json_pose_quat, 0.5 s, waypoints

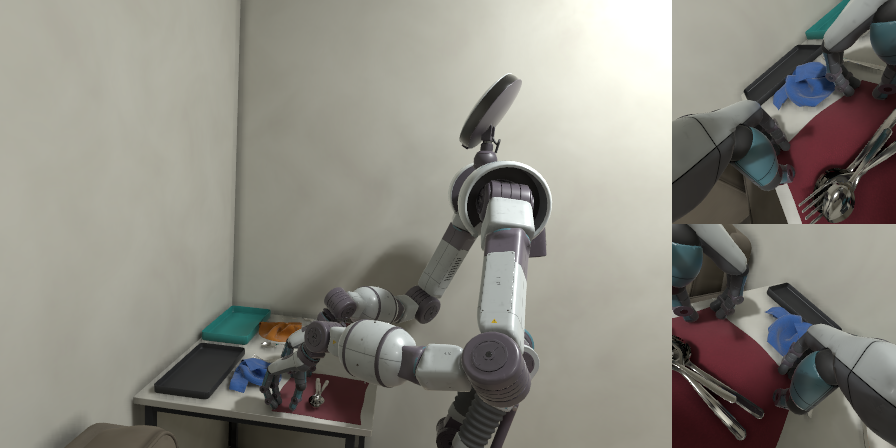R 568 139 20, 0 0 -100, 97 23 0, 27, tips 21 34 153, 30 82 154, 6 82 154. L 566 331 21, 0 0 -100, -98 19 0, 27, tips 21 -34 153, 30 -81 155, 6 -82 154. Base. Camera 266 1489 704, 16 -98 -14, -98 -17 6
{"right": {"position": [0.568, 0.139, 0.020], "rotation": [0.001, 0.620, 0.784, -0.001], "gripper": 0.027, "thumb": [0.021, 0.034, 0.153], "index": [0.030, 0.082, 0.154], "middle": [0.006, 0.082, 0.154]}, "left": {"position": [0.566, 0.331, 0.021], "rotation": [0.001, -0.638, 0.770, -0.001], "gripper": 0.027, "thumb": [0.021, -0.034, 0.153], "index": [0.030, -0.081, 0.155], "middle": [0.006, -0.082, 0.154]}, "base": [0.000, 0.000, 0.000]}

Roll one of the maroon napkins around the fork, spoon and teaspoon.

{"right": {"position": [0.568, 0.139, 0.018], "rotation": [0.002, 0.620, 0.785, -0.002], "gripper": 0.002, "thumb": [0.023, 0.052, 0.149], "index": [0.030, 0.071, 0.151], "middle": [0.006, 0.076, 0.152]}, "left": {"position": [0.566, 0.331, 0.018], "rotation": [0.000, -0.638, 0.770, 0.001], "gripper": 0.010, "thumb": [0.022, -0.046, 0.150], "index": [0.030, -0.072, 0.152], "middle": [0.006, -0.078, 0.153]}}
